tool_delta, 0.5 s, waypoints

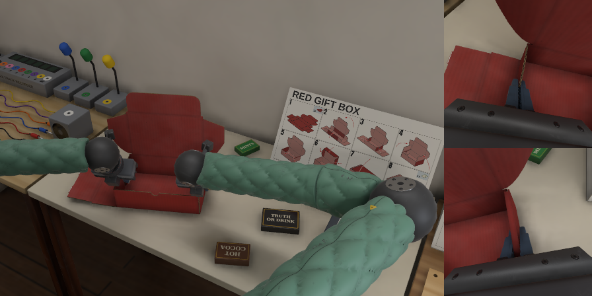R -59 915 1025, 8 81 58, 99 0 -14, 9. L -286 911 1058, 8 84 54, 99 0 -14, 3. Base. Camera 948, 0 60 80, 100 1 0

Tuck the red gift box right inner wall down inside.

R484500520495499500499 L500500499500500500498 B500500500
